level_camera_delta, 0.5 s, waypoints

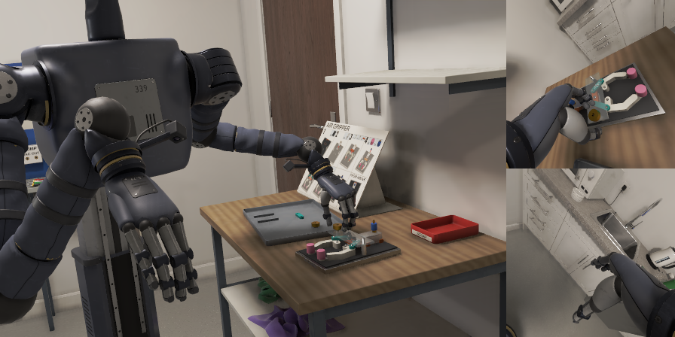R -138 261 634, 0 100 0, 60 0 -80, 96, tips 15 -12 123, 21 106 124, 4 106 125, -13 107 122, -28 104 102. L 190 455 1347, 0 100 0, -63 0 77, 45, tips 15 -17 124, 24 -77 126, 7 -77 126, -10 -40 66, -21 -39 60. Base. Camera 524, -2 20 98, 100 9 0

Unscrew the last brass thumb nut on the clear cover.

R499501500500500500500 L500500500500621500501t500500500i500500500m500500500r500500500l500500500 B500500500
